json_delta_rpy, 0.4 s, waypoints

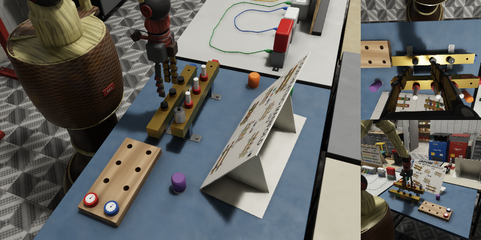R 477 14 161, 0 0 -100, -18 98 0, 60. Base. Camera 1002 -612 859, -42 54 -73, 84 54 -8

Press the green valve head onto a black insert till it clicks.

{"arm": {"position": {"x": 49.3, "y": 138.0, "z": 36.8}, "rotation": {"roll": 0.1, "pitch": 0.3, "yaw": 0.0}}}
